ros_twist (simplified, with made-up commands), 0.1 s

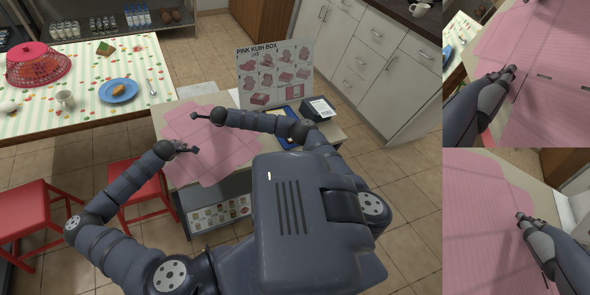R 661 -72 775, -7 4 -100, 90 -42 -8, 30, tips 55 104 74, 26 143 98, 5 155 100, -18 145 97, -40 123 85. L 558 144 778, -8 3 -100, -96 25 9, 29, tips 55 -104 74, 26 -141 100, 4 -154 101, -18 -145 98, -40 -123 85. Base. Camera 2 169 1596, 56 -22 -80, -34 -94 3

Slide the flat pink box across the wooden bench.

right_twist: {linear: {x: -0.023, y: 0.026, z: -0.001}, angular: {x: 0.00, y: 0.00, z: 0.00}}
right_gripper: {position: 0.029}
right_thumb: {thumb_x: 0.000, thumb_y: 0.000, thumb_z: 0.000}
right_index: {index_x: 0.001, index_y: 0.003, index_z: -0.010}
right_middle: {middle_x: 0.000, middle_y: 0.000, middle_z: 0.000}
right_ring: {ring_x: 0.000, ring_y: 0.000, ring_z: 0.000}
right_little: {little_x: 0.000, little_y: 0.000, little_z: 0.000}
left_twist: {linear: {x: -0.006, y: -0.035, z: -0.009}, angular: {x: 0.00, y: 0.00, z: 0.00}}
left_gripper: {position: 0.028}
left_thumb: {thumb_x: 0.000, thumb_y: 0.000, thumb_z: 0.000}
left_index: {index_x: 0.000, index_y: 0.000, index_z: 0.000}
left_middle: {middle_x: 0.000, middle_y: 0.000, middle_z: 0.000}
left_ring: {ring_x: 0.000, ring_y: 0.000, ring_z: 0.000}
left_little: {little_x: 0.000, little_y: 0.000, little_z: 0.000}
cmd_vel: {linear: {x: 0.000, y: 0.000}, angular: {z: 0.00}}
